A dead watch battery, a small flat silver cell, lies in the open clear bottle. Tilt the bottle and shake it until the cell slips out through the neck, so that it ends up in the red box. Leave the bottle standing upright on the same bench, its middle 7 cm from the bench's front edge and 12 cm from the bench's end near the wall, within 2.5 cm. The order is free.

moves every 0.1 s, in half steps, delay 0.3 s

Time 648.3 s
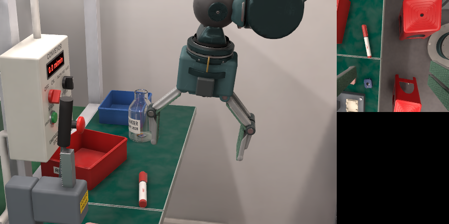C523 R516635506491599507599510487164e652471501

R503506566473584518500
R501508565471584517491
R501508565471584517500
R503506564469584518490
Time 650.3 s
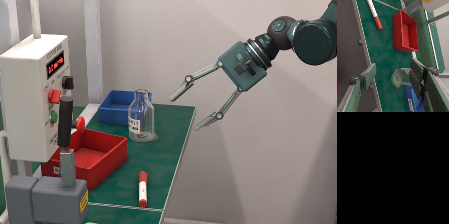C523 R514643578423563491440432542085e641475528

R473522554432540515500
R470520541442530513500
R476516521459520511500
R483512507475510505500
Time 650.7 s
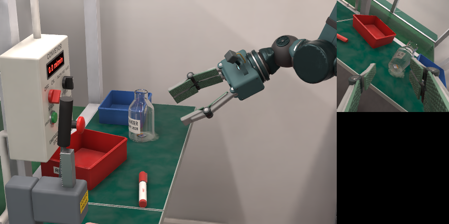C523 R511647593412547495477466591085e628483546

R491506500488504501500
R497502501
hold
hold
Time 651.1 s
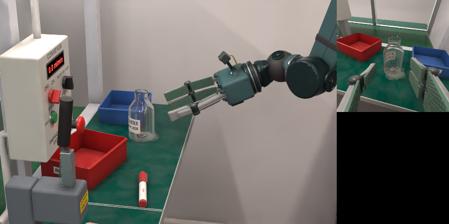C523 R505651599407538495494499600085e619491557

R489504499
R476510499
R456516498
R439522496
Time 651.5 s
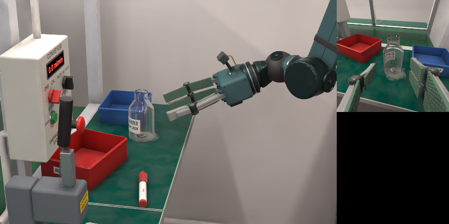C523 R505651599408538495495500600085e619491557

R430526496
R434526498
R444522496
R454518497
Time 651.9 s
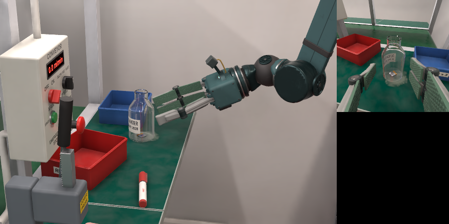C523 R495654598408538495495500600085e612495558

R470512498
R482508500
hold
R498500499
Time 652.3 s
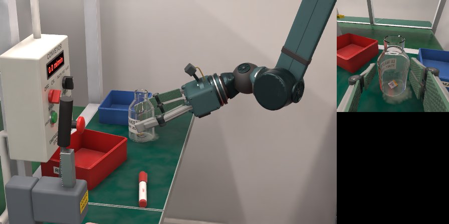C523 R482660598408538495495500600085e603500559

R500500500500500500472
hold
hold
hold
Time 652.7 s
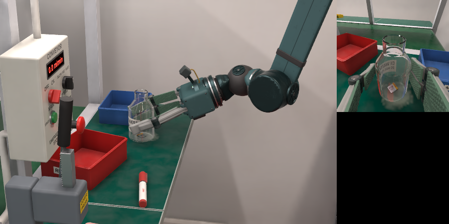C523 R480660598408538495495500600085e601501560

hold
hold
R500498500
R500486500
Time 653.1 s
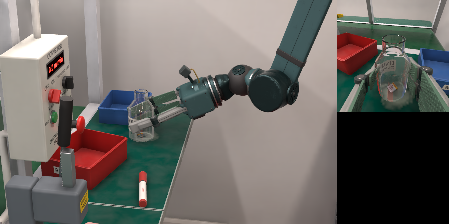C523 R480661598408538495495500600068e601501560

R500470500
R501446498
R500430500
R502438501
R500456500
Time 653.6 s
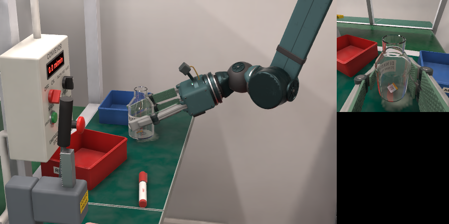C523 R480658598408538495494500600068e603499558

R500478500
hold
R500500500
hold
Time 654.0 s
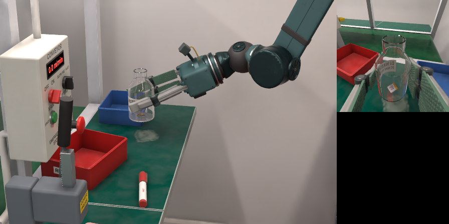C523 R480645598408539495494500600068e613491550

R498498499502500501500
R492494494509500500500
R482492487519500498500
R471488478536500496500
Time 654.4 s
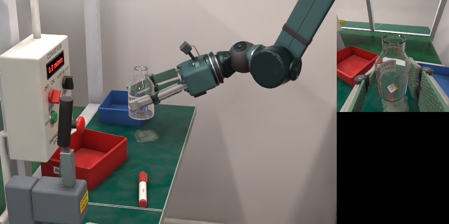C523 R480644598408538495495500600068e613491550

R462484470550500494500
R457486465561498490500
R457490465565496486500
R459492466567494482500
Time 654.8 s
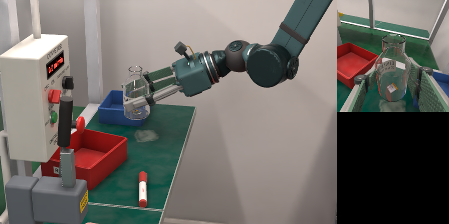C523 R476643595408539500494484599068e613489545

R461492467567492482500
R461496471566490484500
R464500473566490484500
R466502474567490487500
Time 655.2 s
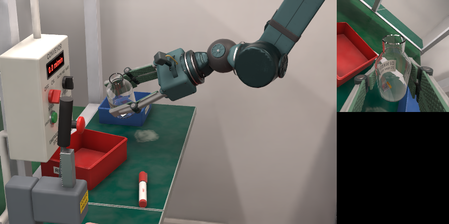C523 R466640588412545518486441579068e612486533

R468504475567488487500
R471506477565488486500
R474506480565490486500
R476506481566490484500
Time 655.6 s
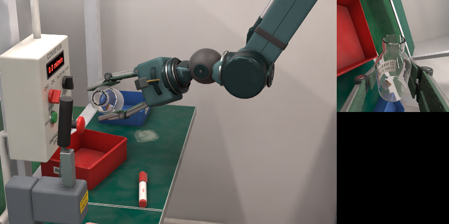C523 R458640582416542534472412538068e605488526

R477508484564490483500
R482506487560490483500
R486504488553492484500
R492502494538494488500
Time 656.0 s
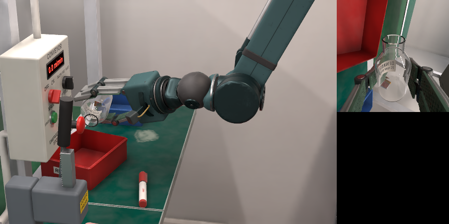C523 R452642577416530545460409486068e593494522

R495498502524496492500
R495476524518496496500
R490462538517498497500
R497486496522496496500
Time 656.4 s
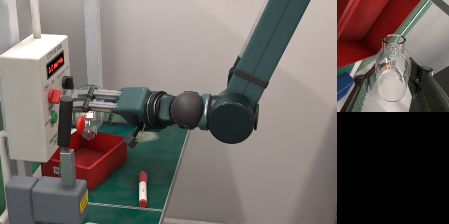C523 R449643574416520550452428450068e584500520

R500514455530496497500
R491496478533498496500
R482468513532498494500
R495486488530496493500
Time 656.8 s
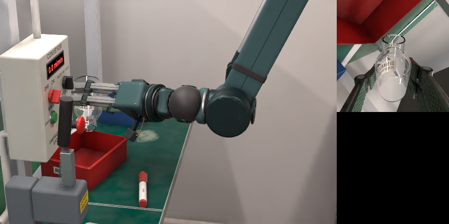C523 R447639577415517550451439438068e585499522

R505516451530498495500
R494502477526500497500
R480476517518500496500
R495494502509498496500
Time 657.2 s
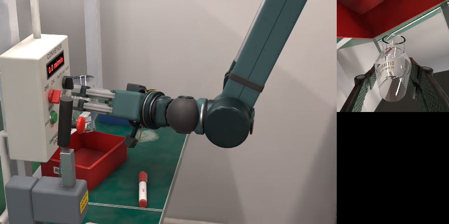C523 R446637573414508551451458423068e581502520

R516524463
R516524468
R504508491
R500500500
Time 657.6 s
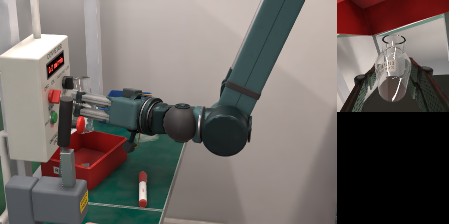C523 R444636571414503551450472418068e578505519

hold
R500498500497500501500
R503498504492500503500
R507498508482500504500
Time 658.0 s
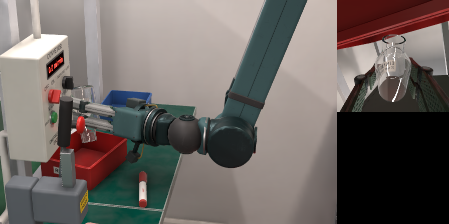C523 R446639567414502551450472418068e575507517

R516496517462502508500
R524492528445504512500
R531492536436504515500
R534494539436504515500
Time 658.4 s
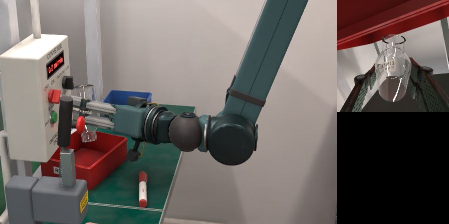C523 R447639567414504551451465420068e577505518

R537494541439506514500
R539496542439508514500
R540498545439510514500
R540498549439510514500
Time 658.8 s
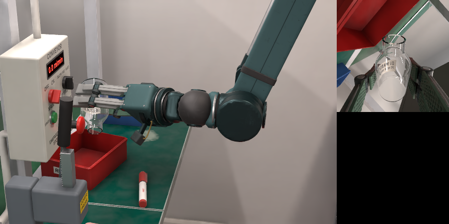C523 R453638575415518549455428448068e589496521

R546498552438512516500
R550500556437516518500
R553504560436518517500
R556506566435518519500
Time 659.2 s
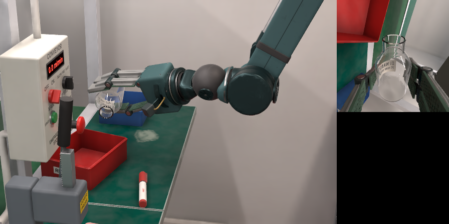C523 R462638585415531543462408492068e602489526

R557506569433518522500
R557510569433518522500
R558512567433520522500
R556516566433520522500
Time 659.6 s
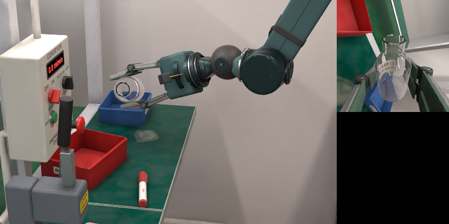C523 R474638599415539535477412542068e613485533

R554522565433518522500
R551528564431518521500
R547536557433516518500
R539550547447512512500
